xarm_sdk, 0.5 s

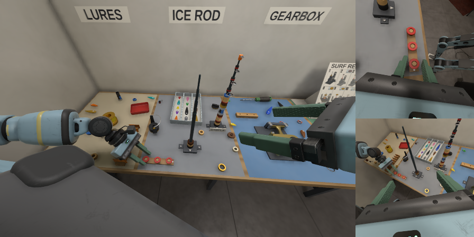R 414 -51 332, 38 68 -63, 87 -49 0, 110. L 351 260 29, 9 -68 -73, -99 -12 0, 37. Base. Head 26 46. Camera 202 35 505, 63 30 -72, 44 -90 0
right.set_servo_cartesian([413.6, -50.5, 332.4, -180.0, -51.2, 60.6])
right.set_gripper_position(847)
left.set_servo_cartesian([350.9, 260.2, 28.7, -179.8, -43.1, -83.1])
left.set_gripper_position(285)
base.move(0.0, 0.0, 0.0)
head.move(25.9, 45.8)

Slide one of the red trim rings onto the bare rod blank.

left.set_servo_cartesian([350.9, 260.2, 39.7, -179.8, -43.1, -83.1])
left.set_gripper_position(182)
base.move(0.1, 0.0, 0.0)
